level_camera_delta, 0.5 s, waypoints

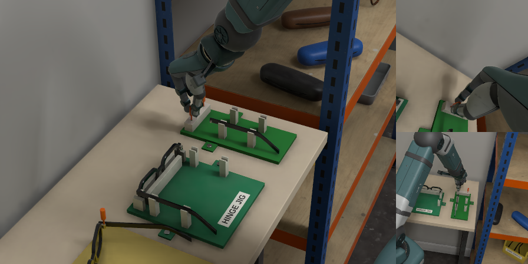R -36 720 993, 3 100 2, -68 0 73, 0, tips 15 35 125, 16 54 126, 7 44 74. Camera 775, -2 62 79, 100 3 0

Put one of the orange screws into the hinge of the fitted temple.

R500492500499501500500t502513496i501491496m500500495
